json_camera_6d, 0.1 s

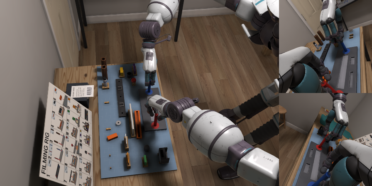R 54 -67 1377, -3 67 74, -9 73 -67, 18, tips 21 39 153, 34 77 154, 9 77 154. L 81 101 1244, -6 55 83, 68 63 -37, 17, tips 21 -40 153, 34 -77 155, 9 -77 155. Base. Camera 1167, 1 -61 -79
{"right": {"position": [0.054, -0.067, 1.377], "rotation": [0.995, 0.087, -0.042, -0.093, 0.734, -0.673], "gripper": 0.018, "thumb": [0.021, 0.039, 0.153], "index": [0.034, 0.077, 0.154], "middle": [0.009, 0.077, 0.154]}, "left": {"position": [0.081, 0.101, 1.244], "rotation": [0.732, -0.540, 0.416, 0.678, 0.635, -0.370], "gripper": 0.017, "thumb": [0.021, -0.040, 0.153], "index": [0.034, -0.077, 0.155], "middle": [0.009, -0.077, 0.155]}, "base": [0.000, 0.000, 0.000]}

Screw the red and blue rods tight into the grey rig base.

{"right": {"position": [0.053, -0.067, 1.376], "rotation": [0.990, -0.105, 0.094, 0.140, 0.730, -0.669], "gripper": 0.018, "thumb": [0.021, 0.038, 0.153], "index": [0.034, 0.077, 0.154], "middle": [0.009, 0.077, 0.154]}, "left": {"position": [0.081, 0.102, 1.245], "rotation": [0.553, -0.655, 0.515, 0.829, 0.497, -0.258], "gripper": 0.017, "thumb": [0.021, -0.039, 0.153], "index": [0.034, -0.077, 0.155], "middle": [0.009, -0.077, 0.155]}, "base": [0.000, 0.000, 0.000]}
